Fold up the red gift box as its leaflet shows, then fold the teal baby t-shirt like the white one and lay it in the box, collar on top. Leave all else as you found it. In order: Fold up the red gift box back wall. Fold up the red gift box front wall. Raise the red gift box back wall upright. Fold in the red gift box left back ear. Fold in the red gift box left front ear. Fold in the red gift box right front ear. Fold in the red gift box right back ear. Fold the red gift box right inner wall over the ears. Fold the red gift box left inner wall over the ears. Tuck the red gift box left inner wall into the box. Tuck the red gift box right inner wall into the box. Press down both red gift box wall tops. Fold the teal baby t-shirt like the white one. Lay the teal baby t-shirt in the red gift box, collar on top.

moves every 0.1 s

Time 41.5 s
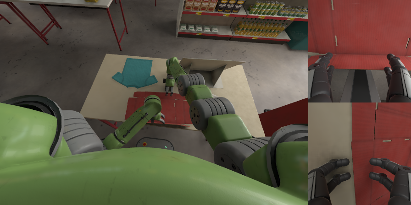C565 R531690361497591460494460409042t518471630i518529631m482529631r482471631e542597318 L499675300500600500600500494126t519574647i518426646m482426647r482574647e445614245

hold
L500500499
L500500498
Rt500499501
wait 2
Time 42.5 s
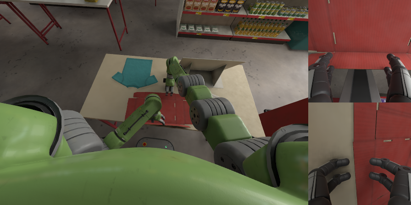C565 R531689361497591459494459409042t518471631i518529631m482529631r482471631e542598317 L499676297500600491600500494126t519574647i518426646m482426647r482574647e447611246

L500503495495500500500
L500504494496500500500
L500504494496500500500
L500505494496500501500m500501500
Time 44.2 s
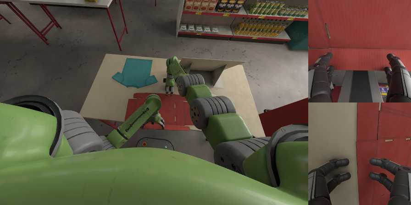C565 R531689361497591459494459409043t518471630i518529631m482529631r482471631e542599317 L499681292499597477600500494126t519574647i518426646m482426647r482574646e450611248

R500499494e501518490 L500502497497500500500
R500499494e501515491 L500502497497500500500
R500499494e500512494 L500502497497500500500
R499499494e500508495 L500503496497500500500
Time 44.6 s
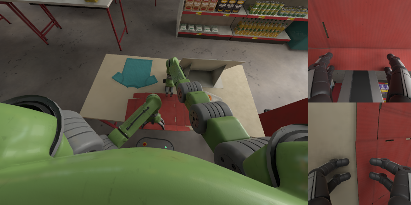C565 R531690359497591459494459409043t518471631i518529631m482529631r482471631e542606313 L499682291499596473600500494126t519574647i518426646m482426647r482574646e451611249

R499499495e500505496 L500503496497500500500
R500500495e500505497 L499503496497500500500
R500499495e500505497 L499503495497500500500
R500499494 L500503495497500500500
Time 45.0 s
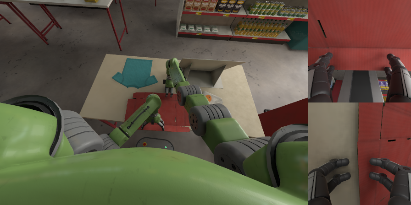C565 R530690358497591459494459409043t518471631i518529631m482529631r482471631e542609310 L499684289498595468600500494126t519574647i518426646m482426647r482574646e451612250

R500499495500499500500 L500503494497500500500
R500499495 L500503494497500500500
R500499495 L499503494497500500500
R500500495 L499503494496500500500
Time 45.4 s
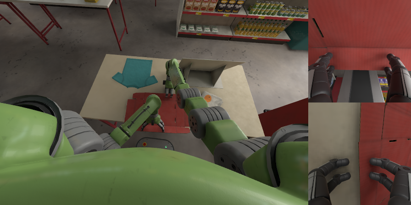C565 R530690356498591459495459409043t518471631i518529631m482529631r482471631e542612308 L499685287498593464600500494126t519574647i518426646m482426647r482574646e452612251

R500499496 L500503494496500500500
R499499495 L500504494497500500500
R499499495 L500505493497500500500m500500499
R500499495 L500504493497500500500r500500501
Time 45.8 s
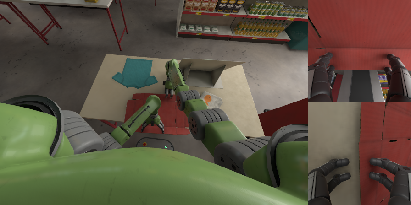C565 R530690355498591459495459409043t518471631i518529631m482529631r482471631e542614306 L499687285498591459600499494126t519574647i518426646m482426647r482574646e453612252

L500503495t499500500
hold
L500501498
Lm500500501r500499500
Lt500499500
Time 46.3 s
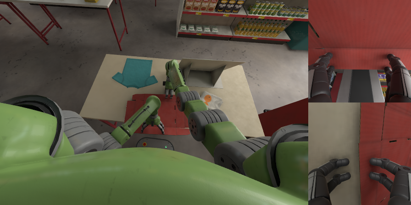C565 R530690355498591459495459409043t518471631i518529631m482529631r482471631e542615306 L499687284499591458600499494126t518575647i518426646m482426646r482574647e453612252

hold
hold
R500499498 Lt499498500
Li500500501r500499500
hold
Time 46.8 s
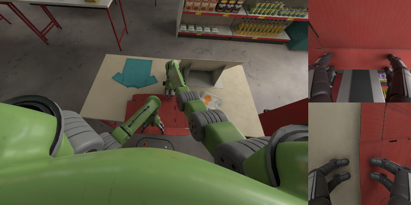C565 R530690354498591459495459409043t518471631i518529631m482529631r482471631e542615306 L499687284498591458600499494126t518574646i518426646m482426647r482574647e453612252

hold
Lr500501500
hold
R500499497 Lt501499501i500501500
R500499492
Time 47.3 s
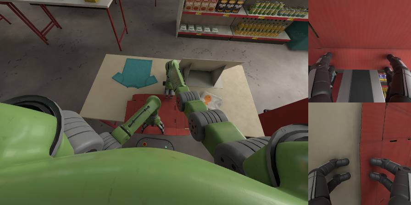C565 R530690354498591459495459409043t518471631i518529631m482529631r482471631e542615305 L499687284498591458600499494126t518574646i518426647m482426647r482574647e453612252

R500499487
R500499485
R499499485
R499500485
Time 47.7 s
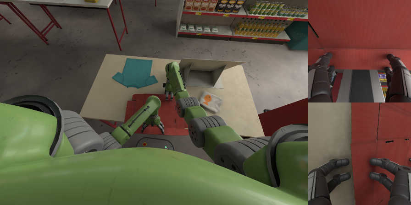C565 R530690349498591459495459409043t518471631i518529631m482529631r482471631e543621299 L499687284498591458600499494126t518574647i518426647m482426647r482574647e453612252

R499500485 Li500501500
R499499485
R500499487 Lt500499501
R500499492
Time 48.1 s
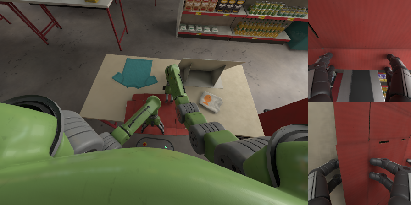C565 R530690344498591459495459409043t518471631i518529631m482529631r482471631e543625293 L499687284498591458600499494126t518574647i518426646m482426647r482574647e453612252

R500499497500499500500
hold
Lt500499500
hold
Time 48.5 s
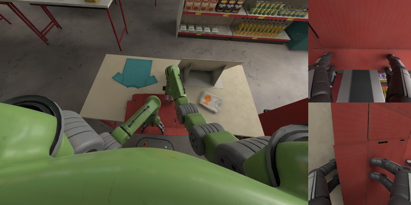C565 R530690343498591459496459409043t518471631i518529631m482529631r482471631e543625293 L499687284498591458600499494126t518574647i518426646m482426647r482574647e453612252

hold
L500498499501500501500e501496501
Le501495501
hold
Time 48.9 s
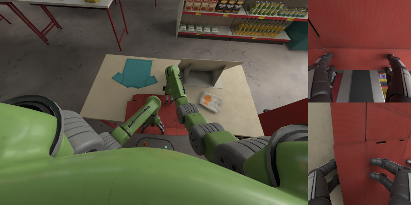C565 R529691343498591459496459409043t518471631i518529631m482529631r482471631e543626293 L499687284498591458600500494126t518574647i518426646m482426647r482575647e453611252

Lt501500500
Lr500499500
hold
hold
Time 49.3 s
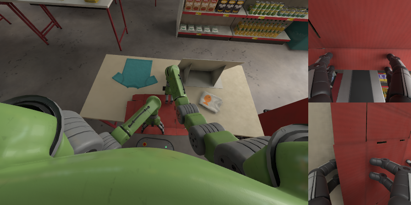C565 R529691343498591459496459409043t518471631i518529631m482529631r482471631e543626293 L499687284498591458600499494126t519574647i518426647m482426647r482575646e453611252

L500502498t499500500r500499500
L500505497
L500506496t499501500
L500506496
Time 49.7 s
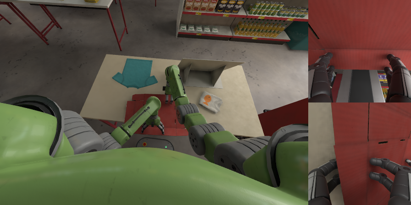C565 R530691343498591459496459409043t518471631i518529631m482529631r482471631e543626293 L499688284499591459600499494126t518575647i518426646m482426647r482574647e453612252

L500506496
L500506496
L499506496t501499500i500500501
L499506496
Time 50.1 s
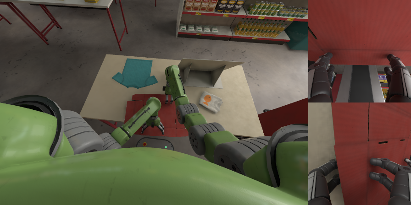C565 R529690343498591459496459409043t518471631i518530631m482529631r482471631e543625293 L499689283498591459600499494126t518575646i518425647m482426647r482574647e452612252

L499506496
Ri500499500 L499506496t501498500i500501500
L499505496
hold
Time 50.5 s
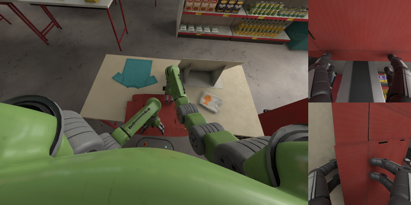C565 R530690343498591459496459409043t518471631i518529631m482529631r482471631e543625293 L499690283498591459600499494126t518576645i518424646m482426647r482574647e452613252

Lt501497501i500503501
hold
L499501498t501496502i500504501
L499495500501504498500e499503498
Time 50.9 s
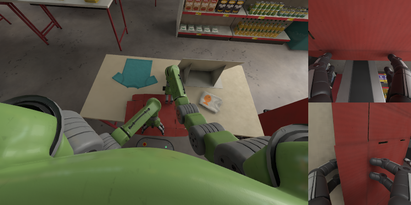C565 R529690343498591459496459409042t518471631i518529631m482529631r482471631e543625293 L499690283498591459600499494126t519575646i518425646m482426647r482574647e452613252

L499487503502509496500i500504501e497504496
L499481504503512495500t500499501i500504502e496504495
L499479505504513495500t499501500i500502501e495503495
L499480505506512495500i500499500e495503494
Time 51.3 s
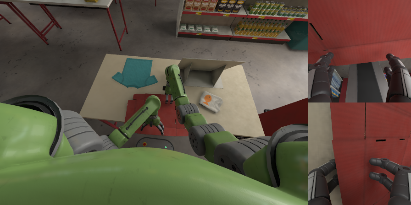C565 R529689343498591459496459409042t518471631i518529631m482529631r482471631e543625293 L498682285498593464597493477126t519573647i518428647m482426647r482574647e450613249

Re500500501 L499481505506511496500t499501499e495505495
L499481506506508497500i500498499e496505496
Re500499501 L498481507505506498500e498504498
L497485510506504499500
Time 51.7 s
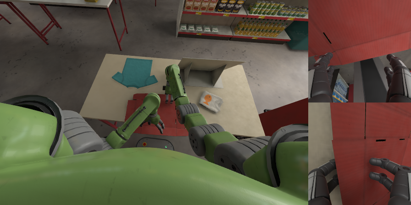C565 R529689343498591459496459409042t518471631i518529631m482529631r482471631e543625293 L498674288499596472594491466126t518574646i518427647m482426647r482574647e448614247

L496489513506503499500
L496493516506501500500
L497496518506499500500
L497498519506497501500
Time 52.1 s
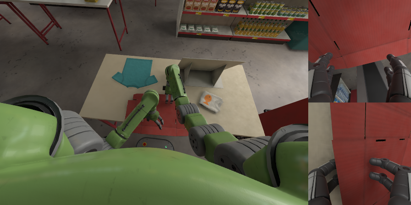C565 R530689343498591459496459409042t518471631i518529631m482529631r482471631e543625293 L496672295499598481594494465126t518574646i518426646m482426647r482574647e449615247

L496499519506496501500
L496501518506494501500
L497502518505493500500
L496504518505492500500
